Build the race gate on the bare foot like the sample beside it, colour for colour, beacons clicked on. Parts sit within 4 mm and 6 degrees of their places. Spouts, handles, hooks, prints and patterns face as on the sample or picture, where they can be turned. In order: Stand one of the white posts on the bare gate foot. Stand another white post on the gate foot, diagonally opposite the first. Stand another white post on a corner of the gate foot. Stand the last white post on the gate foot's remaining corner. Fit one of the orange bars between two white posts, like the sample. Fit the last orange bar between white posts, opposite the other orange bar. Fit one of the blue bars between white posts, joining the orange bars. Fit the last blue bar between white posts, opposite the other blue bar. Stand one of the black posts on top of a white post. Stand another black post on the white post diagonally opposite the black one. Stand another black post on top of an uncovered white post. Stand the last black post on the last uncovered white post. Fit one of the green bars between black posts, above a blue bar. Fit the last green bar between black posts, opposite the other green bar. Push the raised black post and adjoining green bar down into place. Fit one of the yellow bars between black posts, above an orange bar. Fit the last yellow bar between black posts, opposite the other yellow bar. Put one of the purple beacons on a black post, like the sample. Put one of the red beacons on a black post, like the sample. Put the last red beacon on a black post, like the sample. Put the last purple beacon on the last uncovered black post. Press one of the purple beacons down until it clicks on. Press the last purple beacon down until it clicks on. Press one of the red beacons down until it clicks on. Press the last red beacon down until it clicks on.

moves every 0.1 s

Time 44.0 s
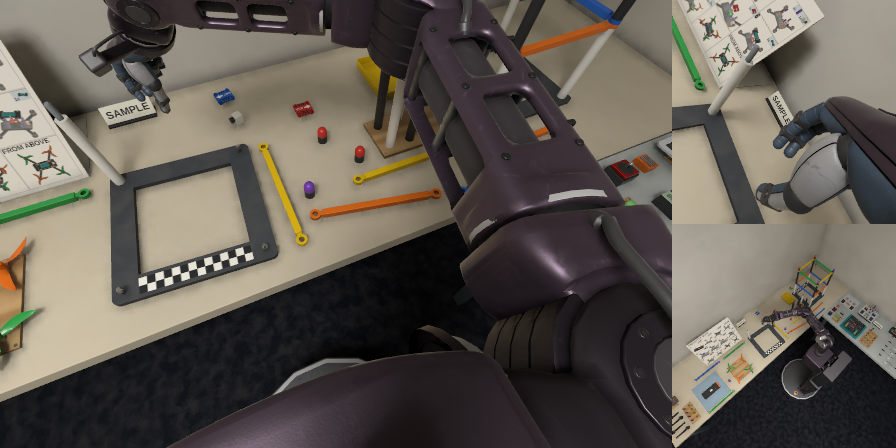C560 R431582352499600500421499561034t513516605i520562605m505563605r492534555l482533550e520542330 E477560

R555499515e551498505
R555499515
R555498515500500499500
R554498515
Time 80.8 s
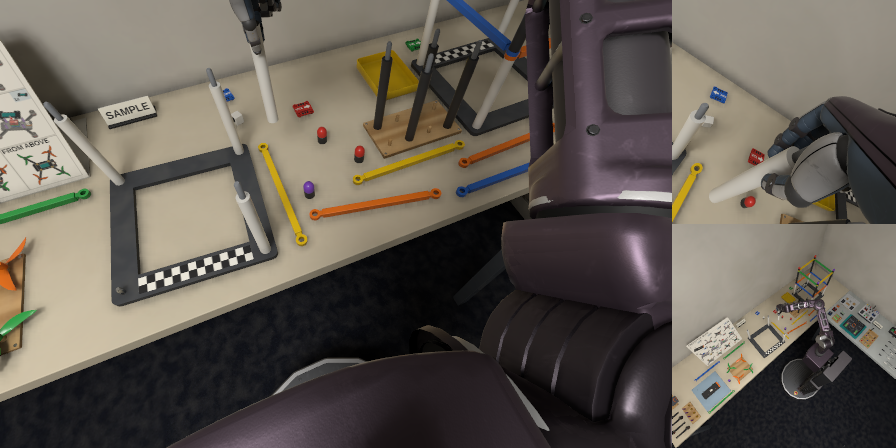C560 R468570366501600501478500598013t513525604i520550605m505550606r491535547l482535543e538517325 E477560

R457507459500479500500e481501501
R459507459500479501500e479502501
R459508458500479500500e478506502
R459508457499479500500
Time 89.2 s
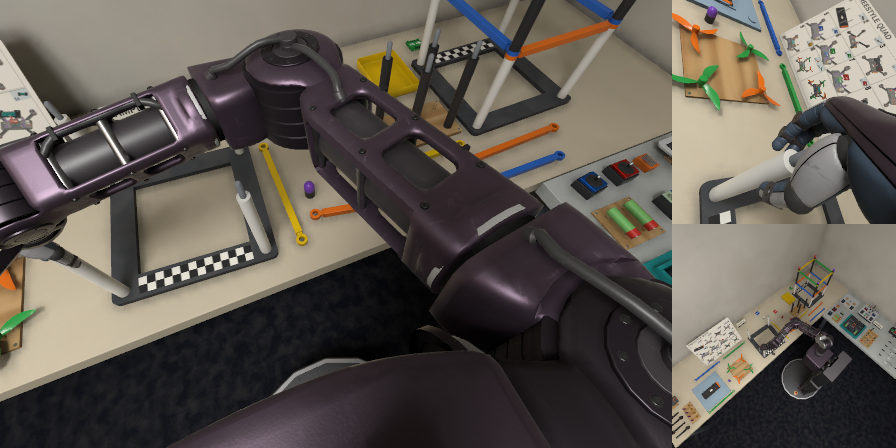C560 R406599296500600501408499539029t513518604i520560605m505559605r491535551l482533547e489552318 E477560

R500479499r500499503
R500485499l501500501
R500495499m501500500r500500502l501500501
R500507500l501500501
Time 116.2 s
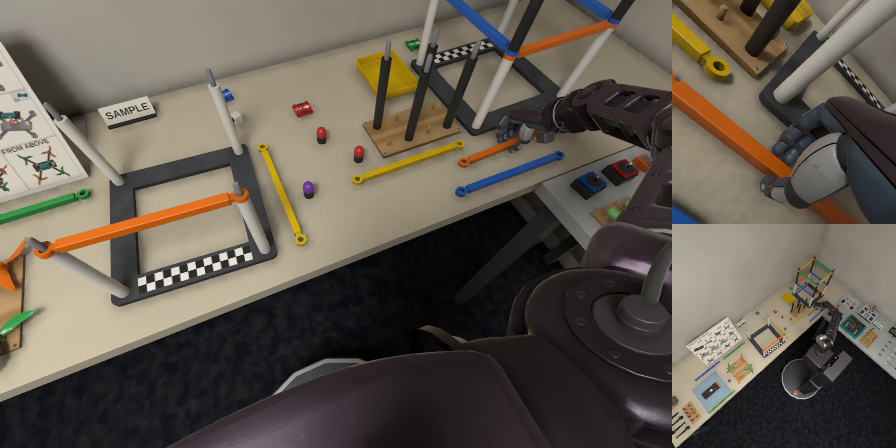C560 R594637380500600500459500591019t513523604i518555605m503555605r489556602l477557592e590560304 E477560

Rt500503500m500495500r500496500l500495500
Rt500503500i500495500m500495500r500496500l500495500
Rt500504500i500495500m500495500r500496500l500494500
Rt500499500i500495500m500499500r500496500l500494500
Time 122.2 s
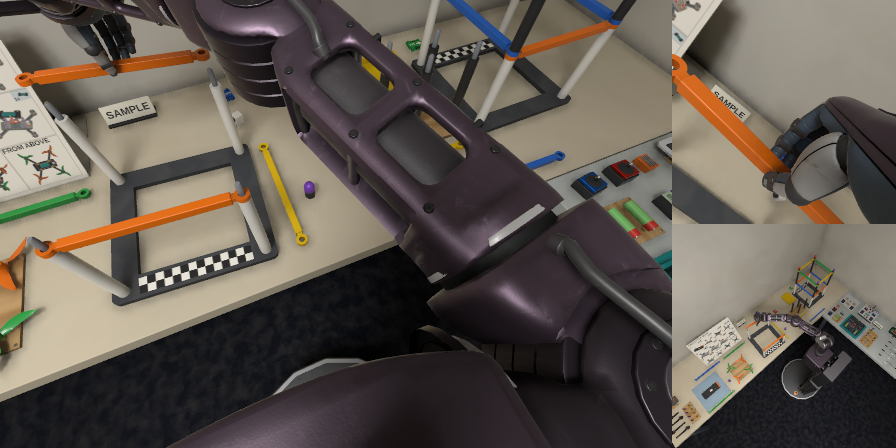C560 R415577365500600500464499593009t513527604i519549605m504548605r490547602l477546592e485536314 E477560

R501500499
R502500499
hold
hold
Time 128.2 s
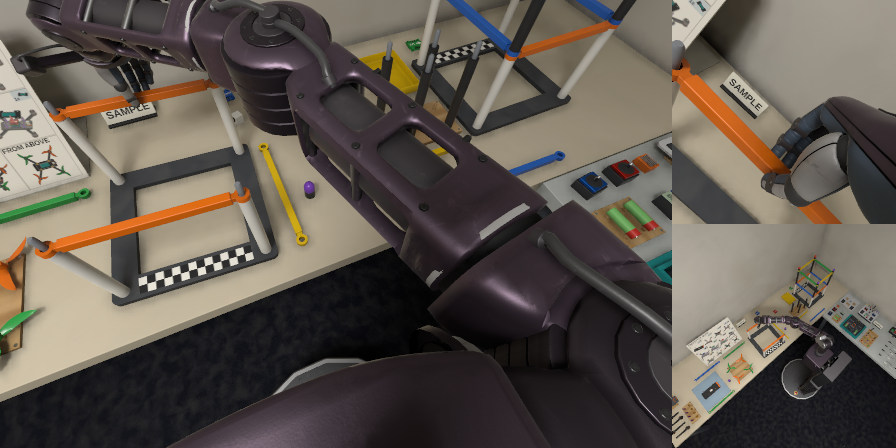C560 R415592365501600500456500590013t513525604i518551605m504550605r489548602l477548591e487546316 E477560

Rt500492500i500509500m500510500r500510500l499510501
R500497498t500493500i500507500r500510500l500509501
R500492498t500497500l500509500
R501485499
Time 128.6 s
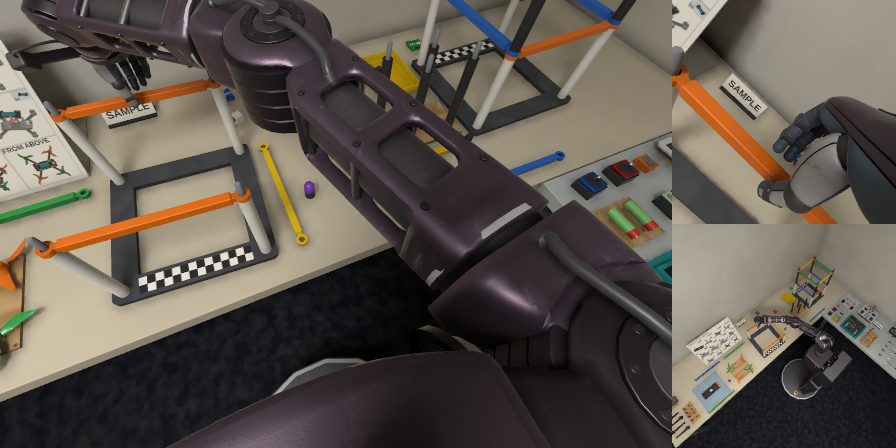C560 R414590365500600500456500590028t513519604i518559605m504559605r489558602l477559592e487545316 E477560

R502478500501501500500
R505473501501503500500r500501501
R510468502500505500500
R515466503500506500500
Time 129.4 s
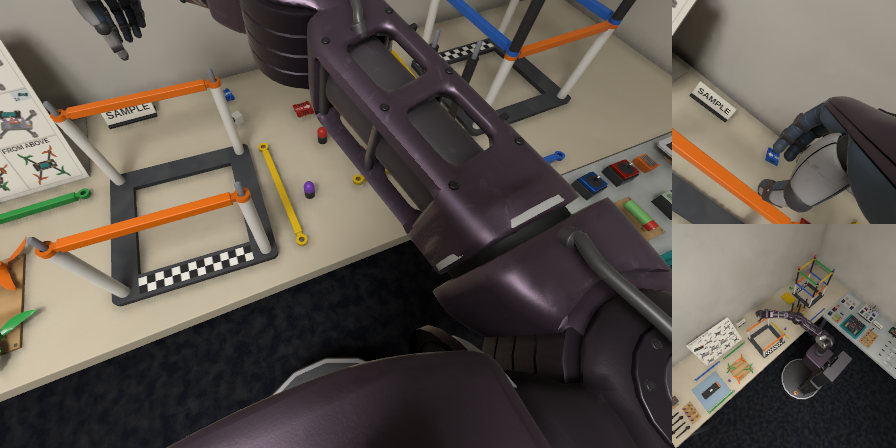C560 R421571367500600500466500594027t513519604i518559605m504559605r489560603l477561591e492535318 E477560

R500499499
hold
hold
B500502500
R500500499500501500500 B501507502
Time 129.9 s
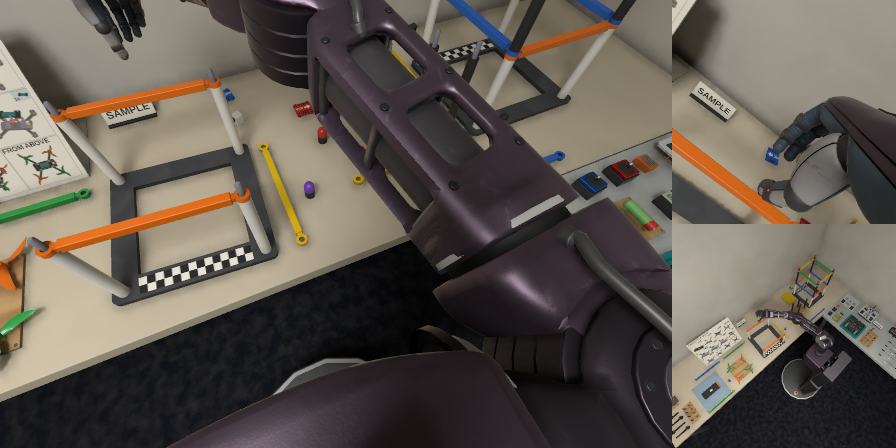C560 R421571367500600500466500594027t513519604i518559605m504559605r489560603l477561591e491534318 E477560

B503515504
B505523506
B507531508
B508538510
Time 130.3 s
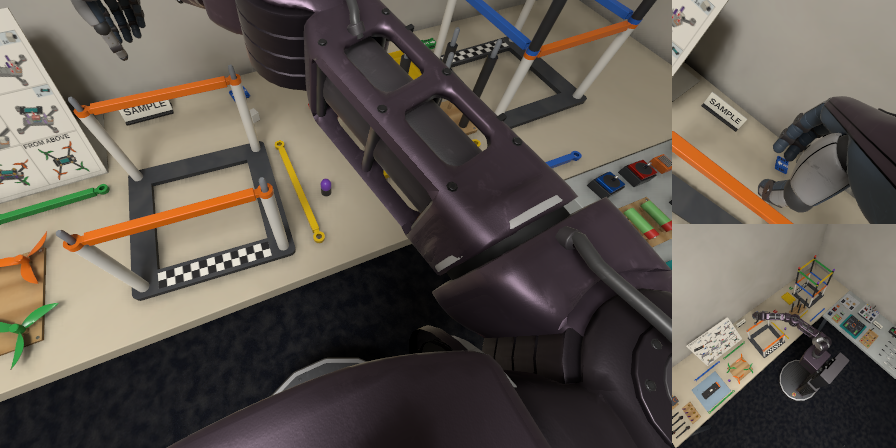C560 R421571367500600500467500594027t513519604i518559605m504559605r489560603l477561591e488535317 E477560

B509544512
B510551514
B511556515
B512561516
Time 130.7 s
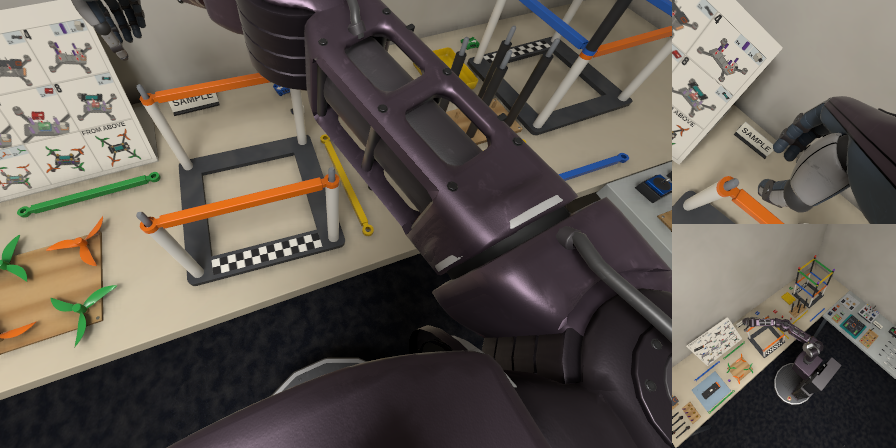C560 R421571367500600500467500594027t513519604i518559605m504559605r489560603l477561591e490535318 E477560

B513564517
B514568518
B514571519
B514571519
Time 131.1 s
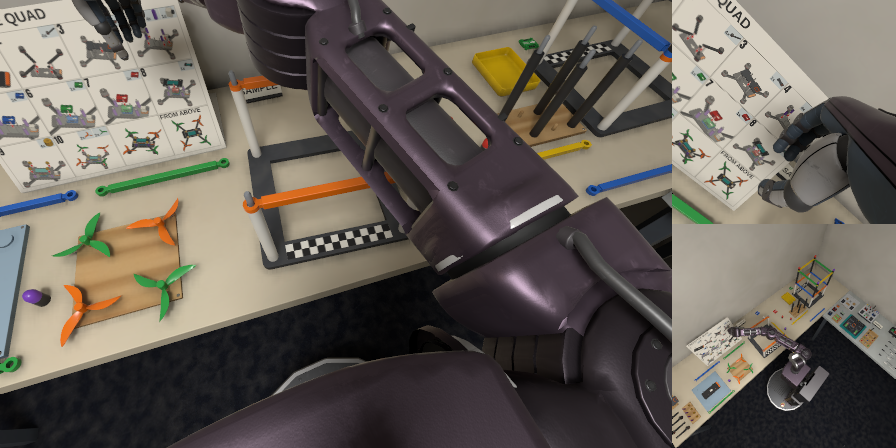C560 R421571367500600500467500594027t513519604i518559605m504559605r489560603l477561591e487535317 E477560

B514572519
B514571519
B513571519
B513568518
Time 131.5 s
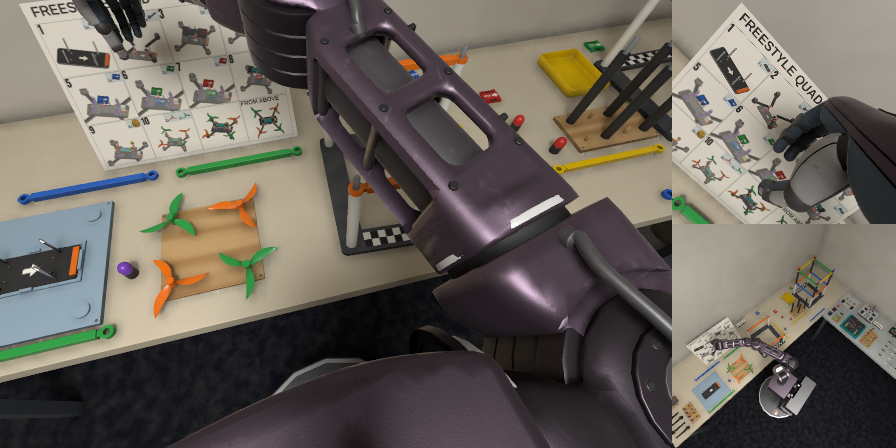C561 R421571367500600500467500594027t513519604i518559605m504559605r489560603l477561591e491534318 E477560

B513564517
B512560516
B511556515
B510549513
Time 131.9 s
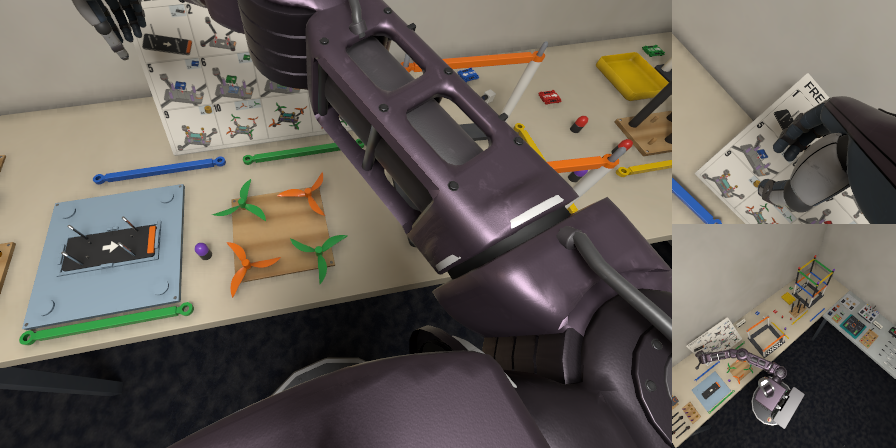C560 R421571367501600500467500594027t513519604i518559605m504559605r489560603l477561591e492534318 E477560

B509544512
B507537510
B506531508
B505523506
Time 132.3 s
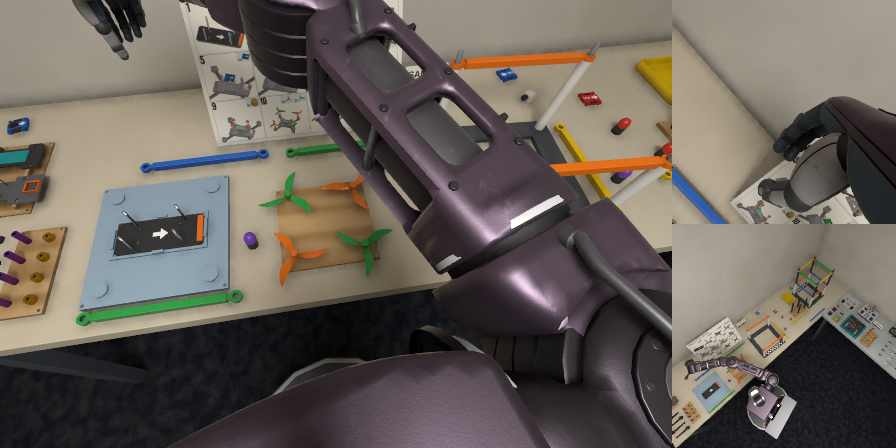C560 R421571367501600500467500594027t513519604i518559605m504559605r489560603l477561591e492534318 E477560

B503515504
B502507502
hold
hold
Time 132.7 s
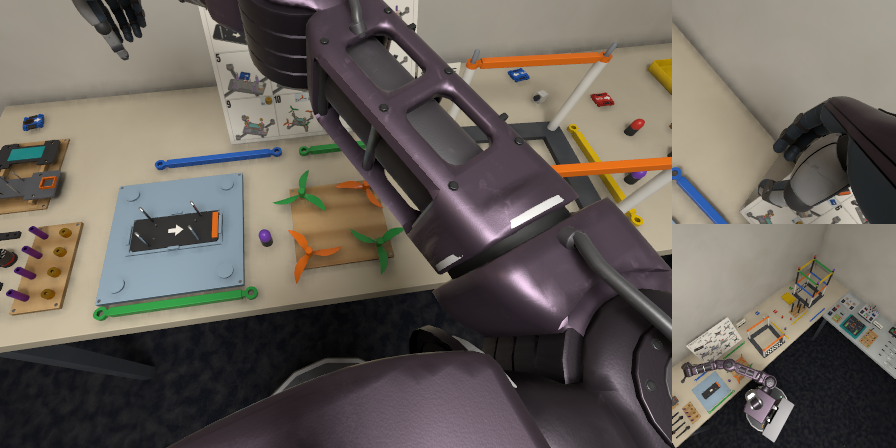C560 R421571367500600500467500594027t513519604i518559605m504559605r489560603l477561591e492535318 E477560

hold
hold
hold
R502510499500501500500
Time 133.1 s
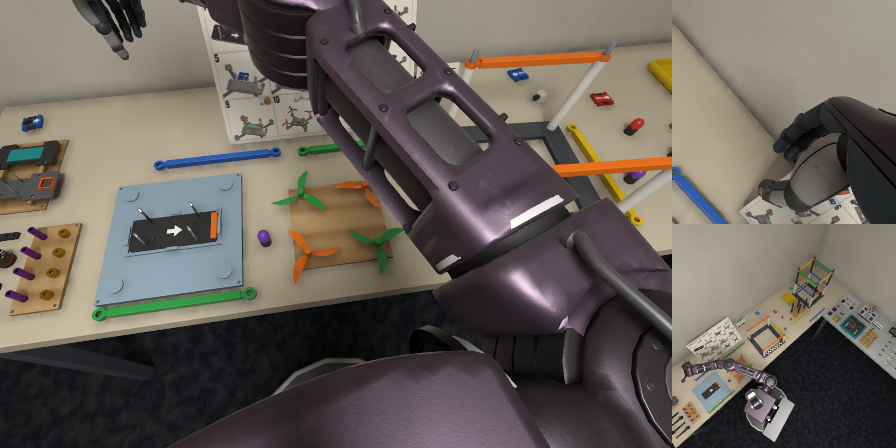C560 R421571367500600500467500594027t513519604i518559605m504559605r489560603l477561591e491535318 E477560

R505522501500502500500
R508537502500504500500
R510547503500505500500
R511554503500506500500
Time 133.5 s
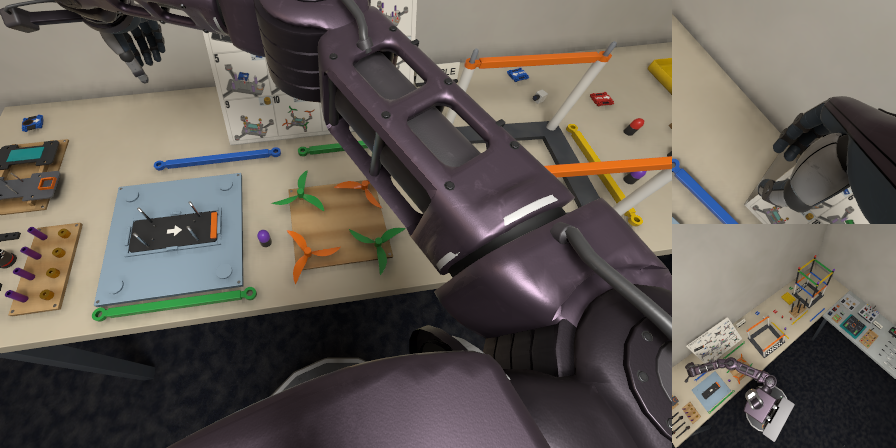C560 R424584368500600500471500596027t513519604i518559605m504559605r489560603l477561591e494541321 E477560

R513556503500506500500
R512556503500506500500e507527502
R512556503500506500500e503527500
R511555503500506500500e501528497
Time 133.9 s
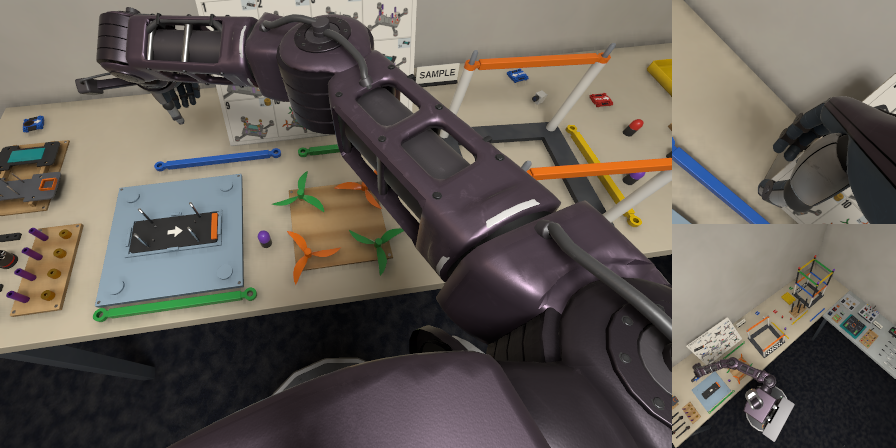C560 R429607370500600500479500598027t513519604i518559605m504559605r489560603l477561591e497553322 E477560

R511551503500506500500
R509541502500505500500
R507529501
R503515500
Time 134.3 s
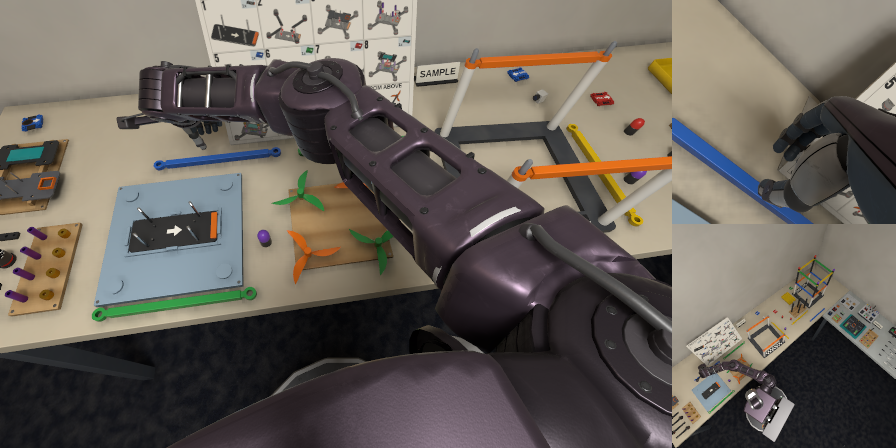C560 R432623371500600500485500599027t513519604i518559605m504559605r489560603l477561591e496562320 E477560

R501505499
hold
hold
hold
R500506500501501501500
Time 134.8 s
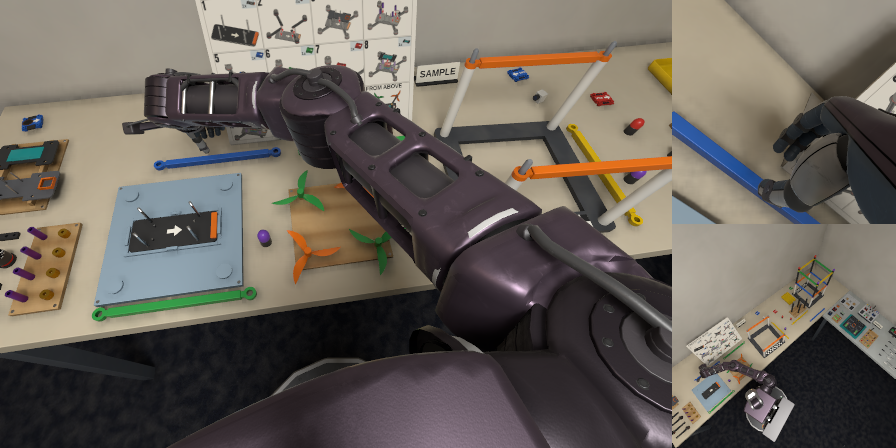C560 R433625371500600500485500599027t513519604i518559605m504559605r489560603l477561591e496563320 E477560

R500513500
R500518500
R500518499e496517492
R500517499e496517492
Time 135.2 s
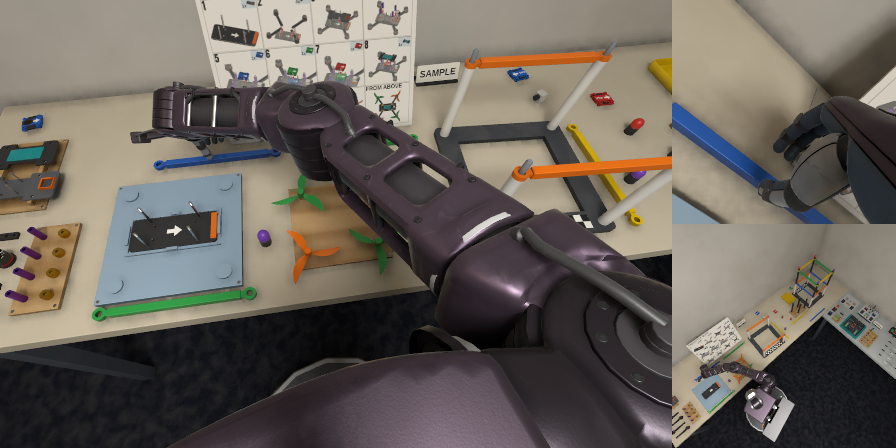C560 R433630372499600500486499599027t513519604i518559605m504559605r489560603l477561591e495568318 E477560

R501515499e496515492
R500513499
R500510499
R500506499
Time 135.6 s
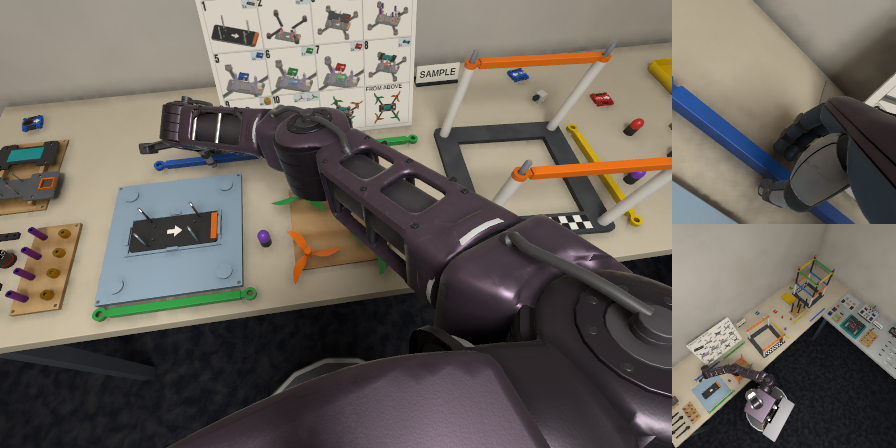C560 R433637372500600500486500599027t513519604i518559605m504559605r489560603l477561591e493573315 E477560

R500502499
hold
hold
hold
Rt499505500i500496500m500495500r500494500l500495500
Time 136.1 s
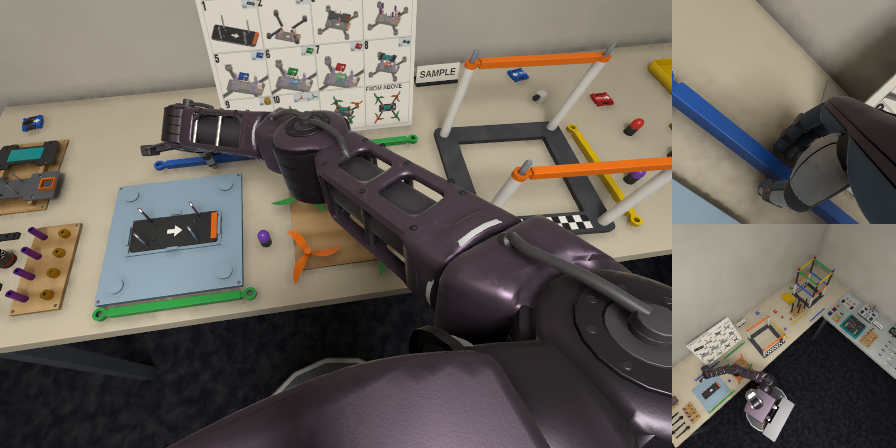C560 R433637372500600501486499599027t513519604i518559605m504559605r489560603l477561591e493573315 E477560

hold
Ri500496500r500494500l500495500
Rt500504500i500495500m500495500r500494499l500495500
Rt500503500m500495500r500494500l500496500
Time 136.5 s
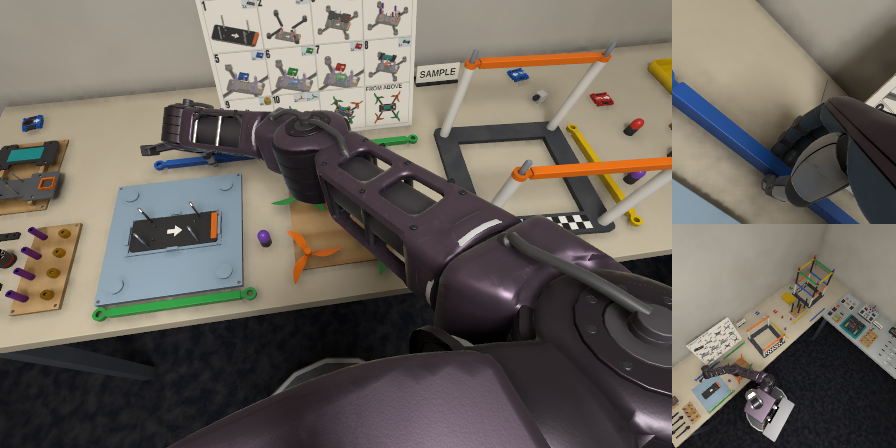C560 R433637372499600501486499599016t512525604i518553605m504553605r489552602l477554591e493573315 E477560

Rt500503500i500495500m500495500r500494500l500496500
Rt500504500i500495500m500495500r500495500l500496500
Rt500499500i500495500m500495500r500500499l500496500
Rm500495500l500496500
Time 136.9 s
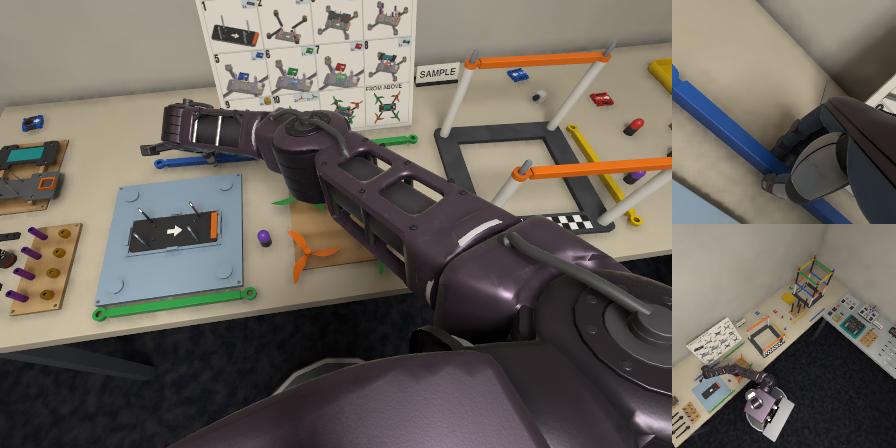C560 R433637372499600501486499599012t512524605i518549606m504548606r489548602l477550591e493573315 E477560

Rt501507498i500498499m500500499r501498499l500495500
Rt501514496i499497498m500500499r501499500
R500500498t502519494i499495497m500499498
R500495498t501516495i499493497m500497498r500499500
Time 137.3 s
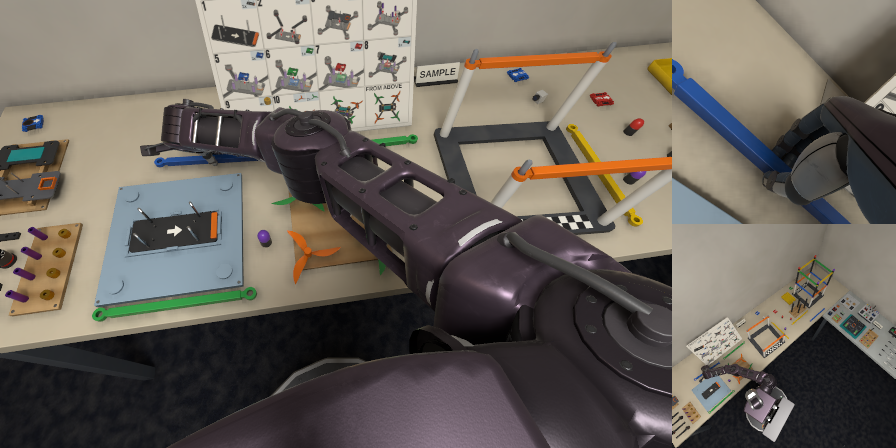C560 R433637371499600501486499599009t513528604i517550605m503549605r490549602l477545591e493573315 E477560

R501488499t501513496m500496498r500498499
R504479499500498500500i500491497m500495498r500497499
R510474497500495500500
R519470495500492500500t500513496r500498499
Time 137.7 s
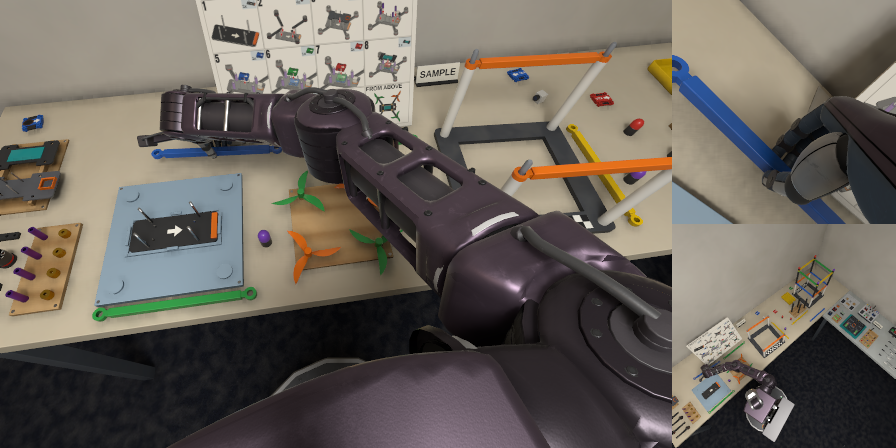C560 R435629371499600501482499598009t514527604i518550605m503549605r490548602l477545591e499570320 E477560

R527465494500488500500e551479527
R533462492500485500500e557477524
R536460491499483499500e557475519
R533464491499485499500e550479512
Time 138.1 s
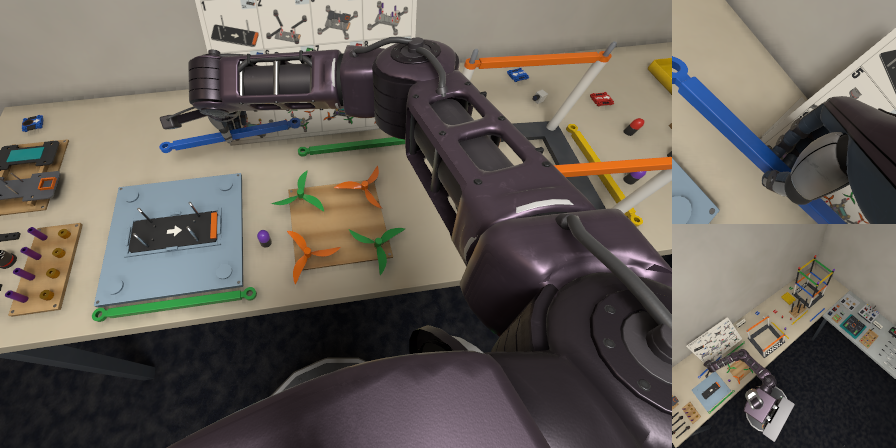C560 R448615368500600501463499593009t513527604i518550605m503549605r489547601l477545591e520561329 E477560

R525472493500488500500e538484507
R516482495500492500500e523489504
hold
hold
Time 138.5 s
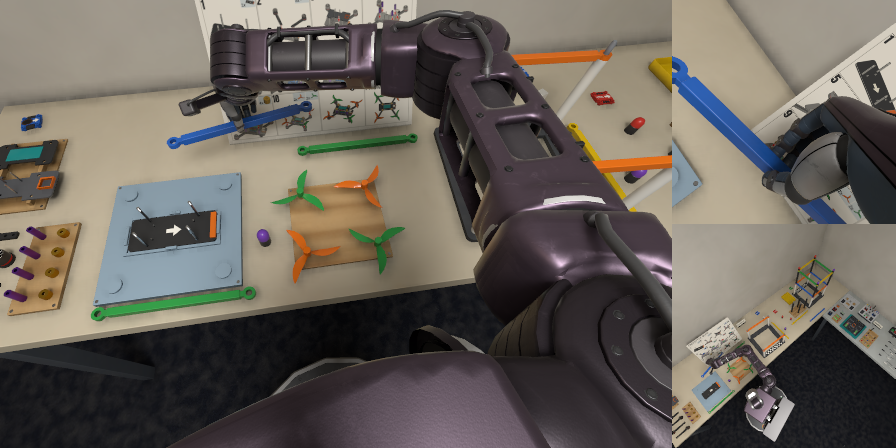C560 R454608367499600501454499589009t513527604i518550605m503549605r489547601l477545591e531556331 E477560

hold
Rt498513496m500497499r500499500
R500499499
B498496502
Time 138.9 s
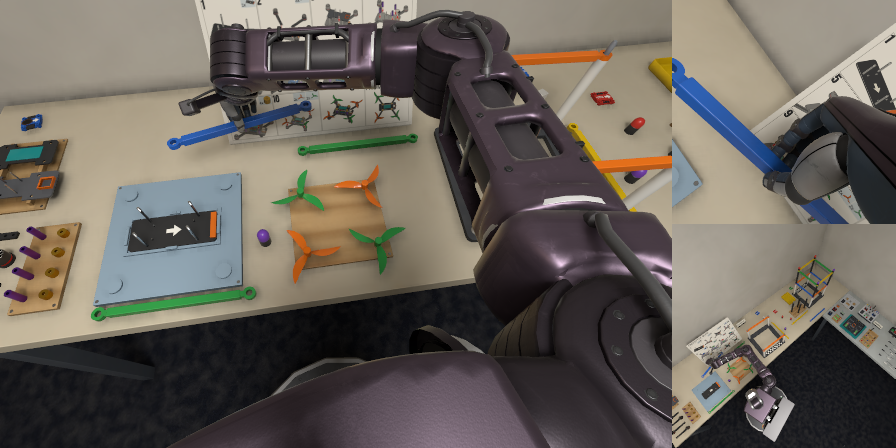C560 R454608367500600501455499589009t512527604i518549605m503549605r489548602l477545591e531556331 E477560

B495490506
B490483511
B486476516
B483469520
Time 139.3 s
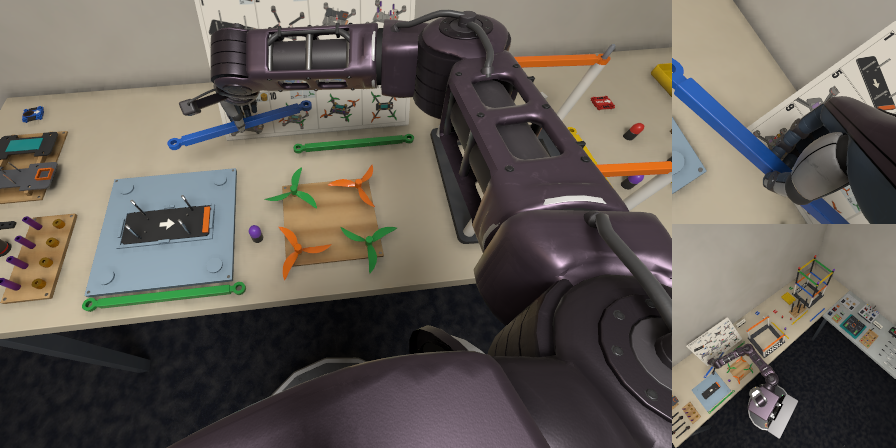C560 R454608367500600501455499589009t512527604i518549605m503549605r489548602l477545591e531556331 E477560

B480462523
B477457527
B474452531
Ri499493498m501496498r501497499 B472447534
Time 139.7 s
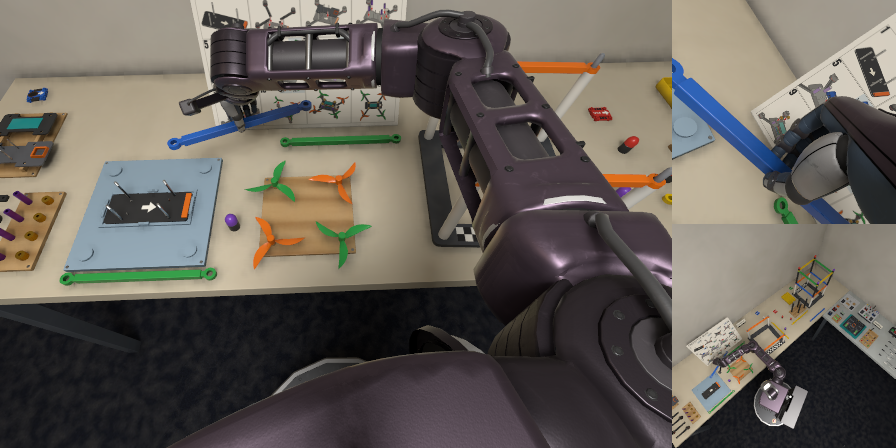C560 R454608367500600501455499589009t512527604i518549605m503549605r489548602l477545591e531556331 E477560

B470443536
B469440538
B467437539
B467436540
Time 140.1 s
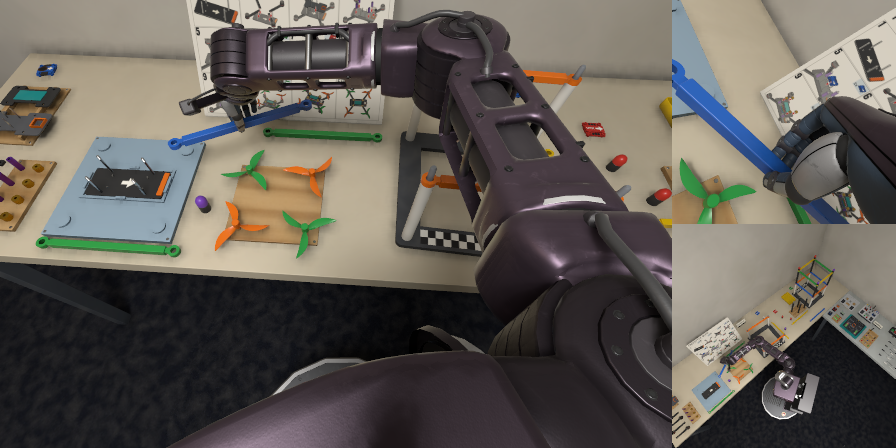C560 R454608367500600500455499589009t512527604i517549605m504549605r490548602l477545591e529556331 E477560

B466434541
B467436541
B466436541
B467438539
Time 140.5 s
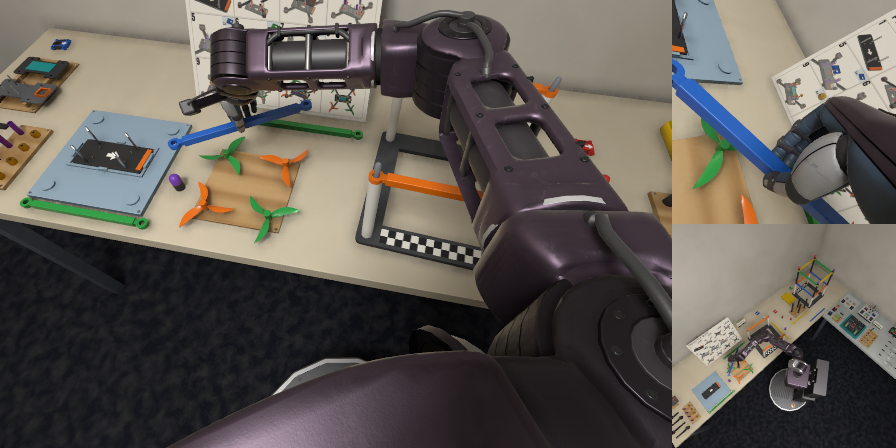C560 R454608367500600500455499589009t512527604i517549605m504549605r490548602l477545591e529556331 E477560

B469441537
B471444535
B472447533
B475453530
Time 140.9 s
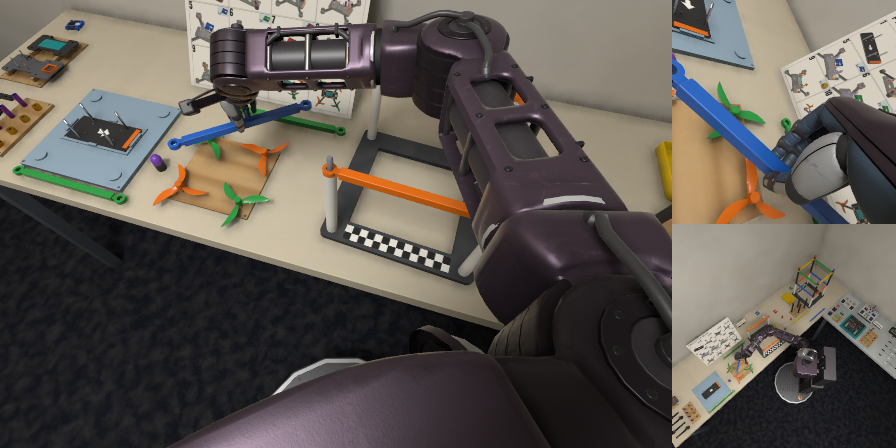C560 R453608367499600501455499589009t512527604i517549605m504549605r490548602l477545591e529556331 E477560

B478459527
B481464523
B484470519
B488478514
